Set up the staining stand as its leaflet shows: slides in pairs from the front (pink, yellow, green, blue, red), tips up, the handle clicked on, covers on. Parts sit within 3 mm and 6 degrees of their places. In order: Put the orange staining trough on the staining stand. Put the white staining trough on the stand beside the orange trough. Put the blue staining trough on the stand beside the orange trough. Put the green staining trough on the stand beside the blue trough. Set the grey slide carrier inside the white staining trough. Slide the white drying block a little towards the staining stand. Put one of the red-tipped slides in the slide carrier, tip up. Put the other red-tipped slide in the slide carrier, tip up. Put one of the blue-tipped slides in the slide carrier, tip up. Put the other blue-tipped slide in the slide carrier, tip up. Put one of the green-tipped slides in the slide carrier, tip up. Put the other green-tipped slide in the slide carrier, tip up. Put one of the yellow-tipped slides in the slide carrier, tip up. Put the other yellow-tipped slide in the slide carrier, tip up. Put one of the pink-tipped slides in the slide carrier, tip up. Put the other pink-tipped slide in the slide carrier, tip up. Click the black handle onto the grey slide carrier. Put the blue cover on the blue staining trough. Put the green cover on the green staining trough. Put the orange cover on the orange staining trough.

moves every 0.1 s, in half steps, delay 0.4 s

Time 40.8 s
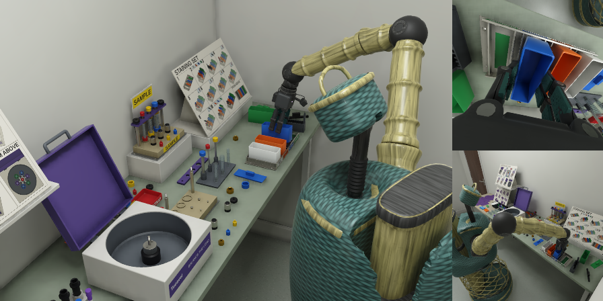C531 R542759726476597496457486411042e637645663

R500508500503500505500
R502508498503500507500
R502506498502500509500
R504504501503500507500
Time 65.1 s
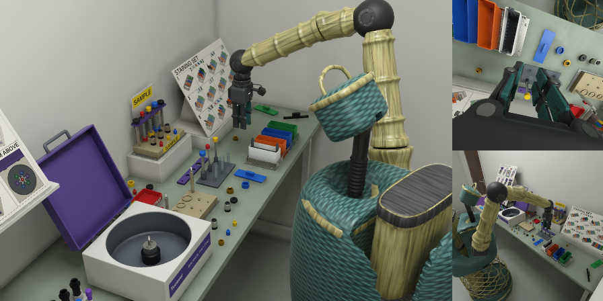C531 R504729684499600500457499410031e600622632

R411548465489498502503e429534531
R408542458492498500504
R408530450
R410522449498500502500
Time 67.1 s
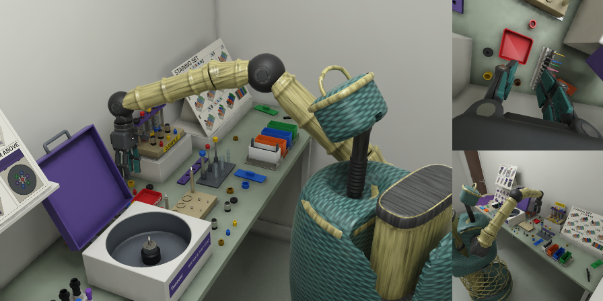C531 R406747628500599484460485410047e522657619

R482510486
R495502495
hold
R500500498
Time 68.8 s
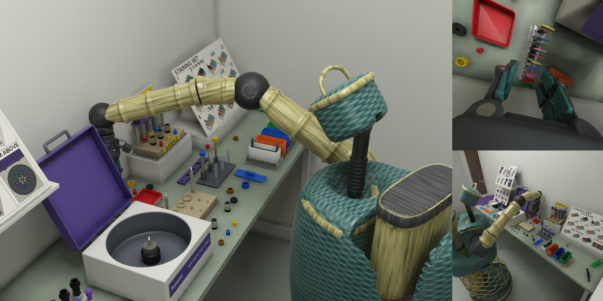C531 R393752619500598483459484410047e511673621

R498548498509500498500e489524504
R500544498509500498500e486522497
R499540496511500496500e488526498
R498538498511500496500e488526498
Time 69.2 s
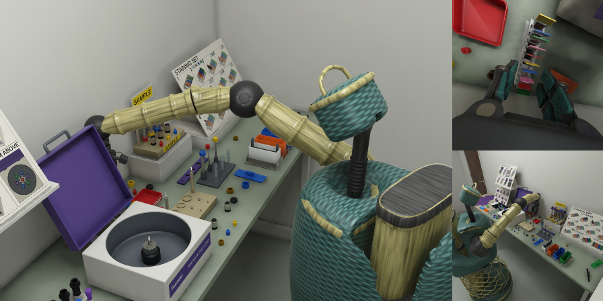C531 R392762615503599485459487410047e507680623

R500524500e493512497
hold
hold
R500498500500500500482
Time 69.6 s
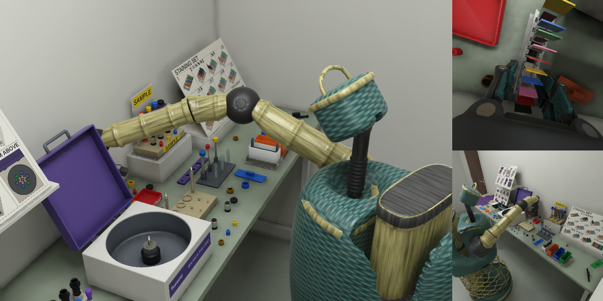C531 R391771615505599490458494409047e505686623

hold
hold
hold
hold
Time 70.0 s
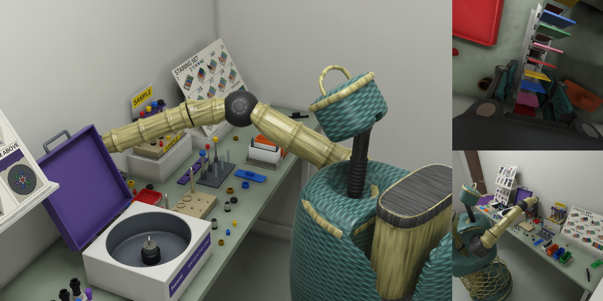C531 R391775615507600494458498409047e504688623

R500500500500500500495
hold
hold
R502498502
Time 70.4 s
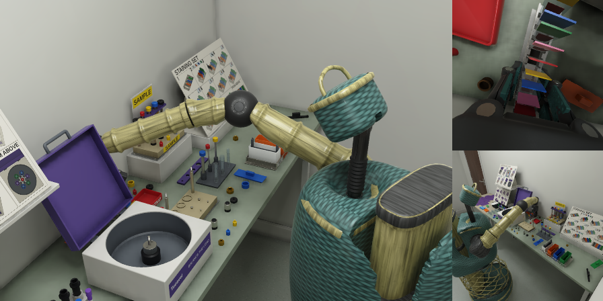C531 R391775615507600494458498409033e504688623

R501498504
R503498507500498500500
R504496509
R504496509500498500500
R504498509500496500500
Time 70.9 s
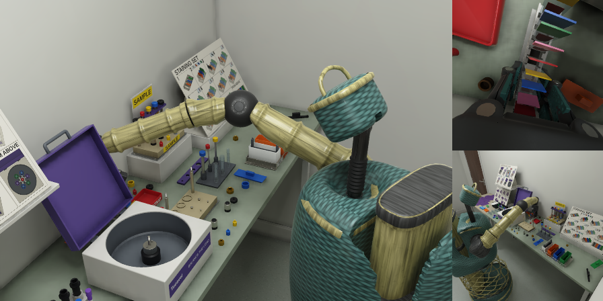C531 R391775615507600494458498409033e504687623

R504500509
R504498509500498500500
R504498509500498500500
R504498509500498500500
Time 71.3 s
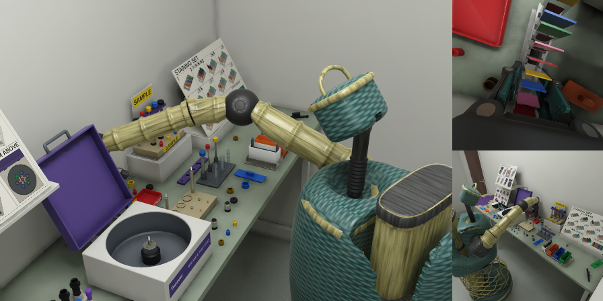C531 R392774617507600494460498408033e504687624

R504500509500498500500
R504500511500498500500
R502500509500498500510
R501500504500498500500
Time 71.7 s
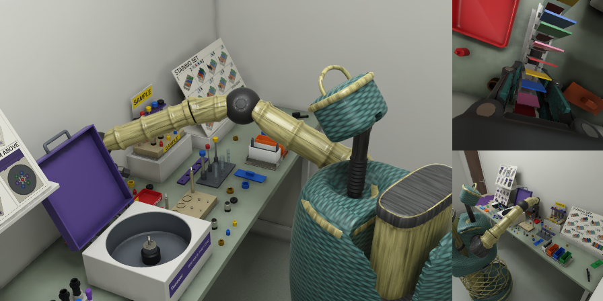C531 R393775619507600495462498408033e505687625

hold
hold
hold
hold
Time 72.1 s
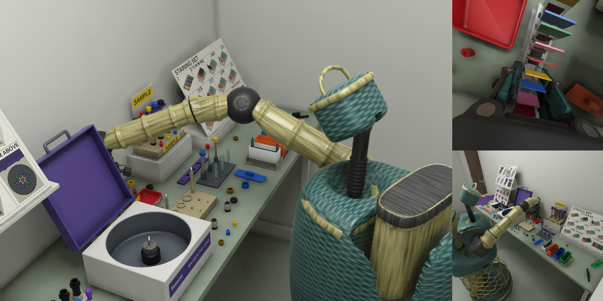C531 R394775621507600495463498407040e506687626

hold
hold
R500498498
hold
R500500498
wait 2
R504468499506500513500
R509438496511500527500
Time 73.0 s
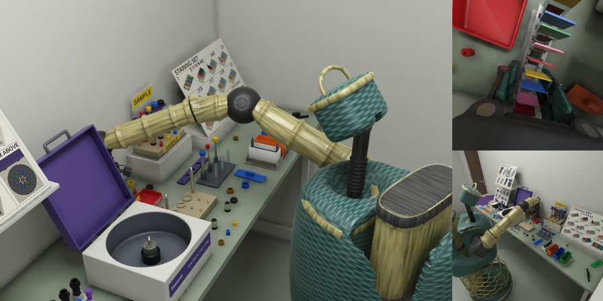C531 R394775621507600495463498407043e506686626

R518422493513500531500e563396502
R518434491512500533497e565404500
R513456494514500533497e561414491
R513468496514502533497
R513474498514502533500
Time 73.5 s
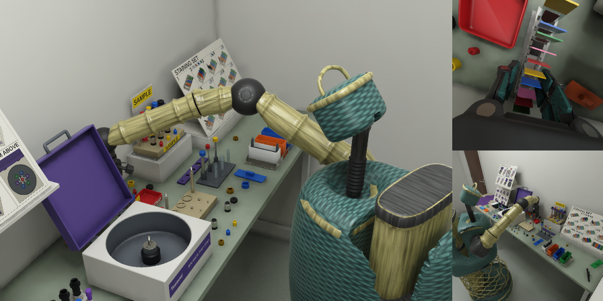C531 R395768621497600499464498407043e511676626

R511478496513500531500
R507486497507500520500e526470491
R502496498503500507500e511504530
Re503520547
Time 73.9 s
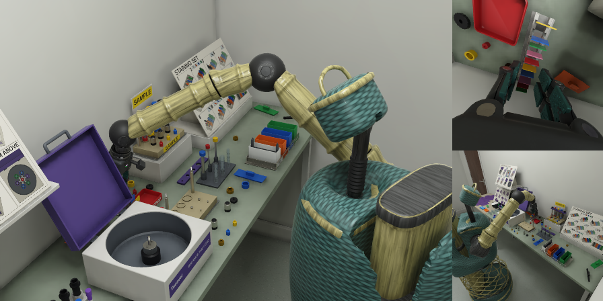C531 R398757619472596510463499407039e524657624

Re505526552
R500498498e505526548
R505490497506500513500e517496519
R509482494511500527497e528454469
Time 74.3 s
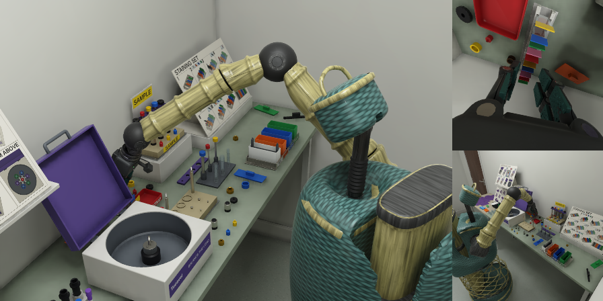C531 R399754618458589516464499407039e530649622

R514476492513500529500e527436432
R511480494510500524500
R506492499506500513500
R504498503
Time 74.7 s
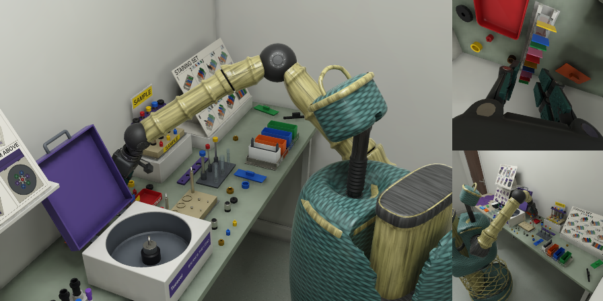C531 R400754619455587517463500407039e532652630

hold
hold
hold
R498500498
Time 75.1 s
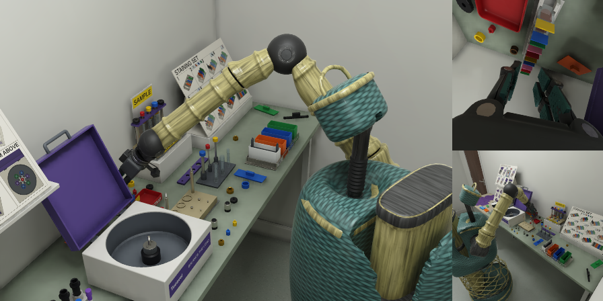C531 R402750617440577523464500407036e537641616

hold
R500500498
hold
hold
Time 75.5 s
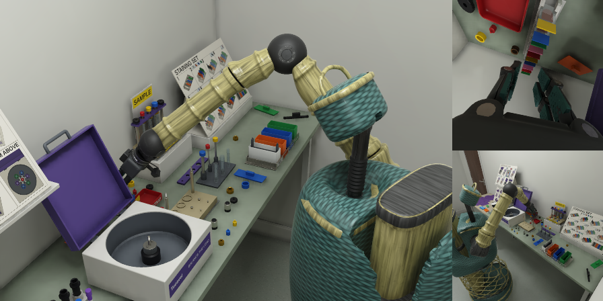C531 R402750618441577524464500407036e537641616

R500500502
hold
R500500502
hold
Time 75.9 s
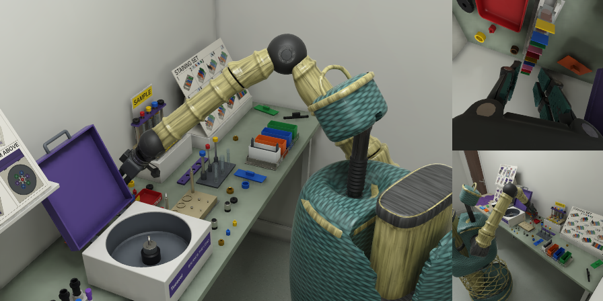C531 R402750617441577524464500407036e537641616

hold
R500512500
R502522500
R500526500500502502500
R500524500
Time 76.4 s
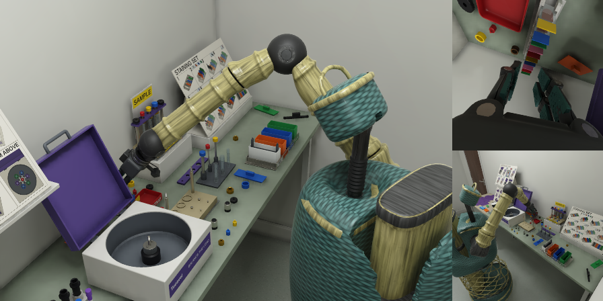C531 R402750618441577524463500407036e537641616

R502514498500500500500
R502504500
hold
R500498498500500500487
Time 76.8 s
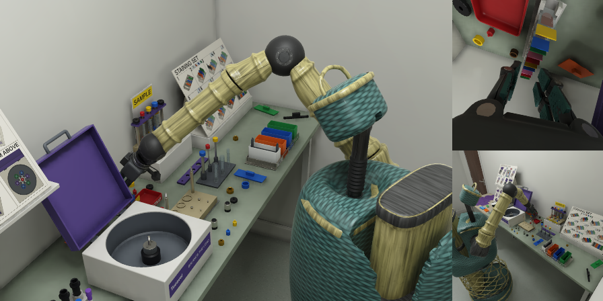C531 R402754618440577524463500407036e535642613

hold
R500500500
hold
hold
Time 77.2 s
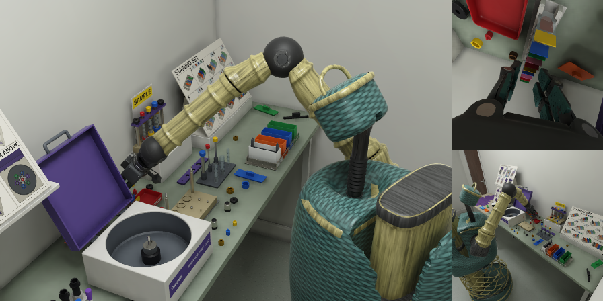C531 R402756618440577524463500407036e534642612

R500500500500500500496
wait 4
R500500498
hold
hold
R500466498e518496524
R500430500e533490539
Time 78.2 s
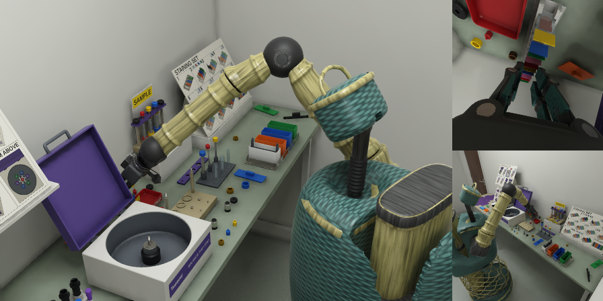C531 R402756618440577524463500407025e534642612

R500406500e541486542
R500398500e544484537
R511398506e551478534
R528404513e557474531
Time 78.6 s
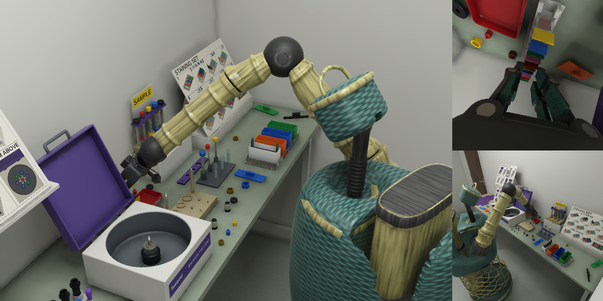C531 R402753617440576524463500407025e535641613

R556428529502500498500e568470529
R578458539503502496500e579466525
R589480545503502496500e581468521
R593494544503502496500e579472521
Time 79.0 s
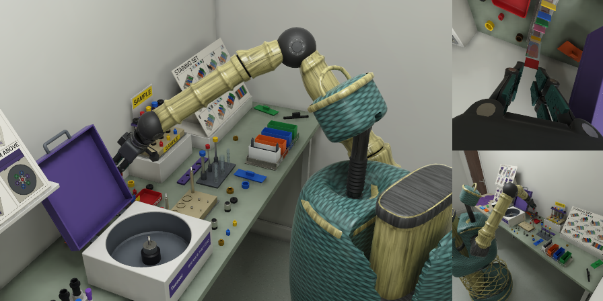C531 R403732618440577524463500407025e545637621

R595502544503502496500e581474521
R597504547503502496500e582478519
R599502549503502496500e586482520
R597502549503502496500e586486520
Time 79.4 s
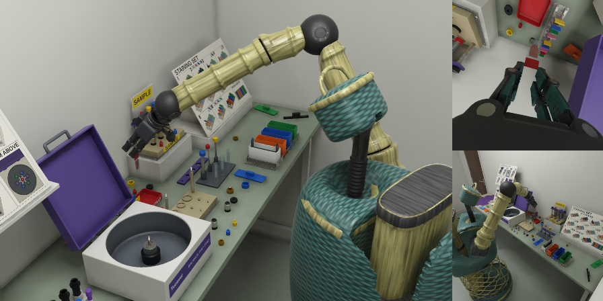C531 R419720625441577526462502407025e562630626

R597502547503502496500e586490520
R597502549505502495500e586492520
R597502547e588496521
R597502547503502496500e590500519
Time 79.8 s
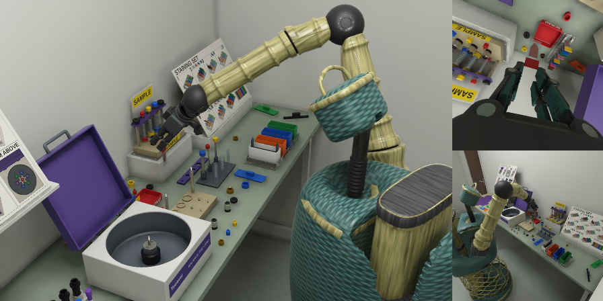C531 R440720635443577528461505408025e581625630

R597502549503504496500e592504519
R594502550503504496500e592510521
R591502556503502494500e591516523
R586500561503502494500e589522525
